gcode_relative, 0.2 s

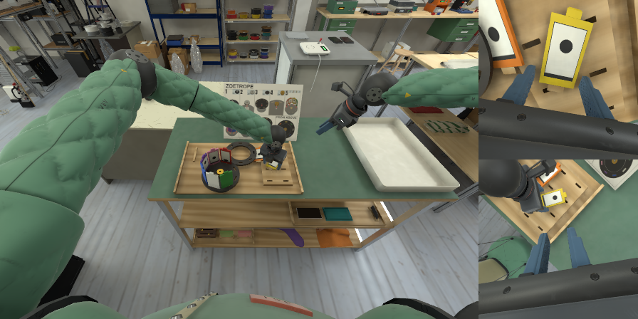R 690 -308 290, 27 38 -88, 82 -58 0, 26. L 728 -159 42, 14 -9 -99, -54 -84 0, 64. Base. Head 0 48. Camera 145 -6 735, 66 1 -75, 1 -100 0

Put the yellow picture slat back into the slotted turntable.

T1 G91 G1 X-0.1 Y0.0 Z0.0
T2 G91 G1 X0.2 Y-0.2 Z-3.8
